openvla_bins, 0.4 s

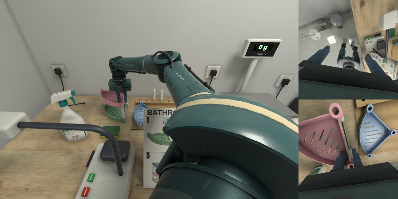R -149 3 765, 0 82 57, 100 -2 3, 24. L -374 33 43, 0 82 57, 52 -48 70, 110. Base. Head -58 34. Camera 568, 0 -82 -57

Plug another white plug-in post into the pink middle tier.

137 95 110 132 130 128 79 128 128 128 128 128 128 255 128 128 128 128 128
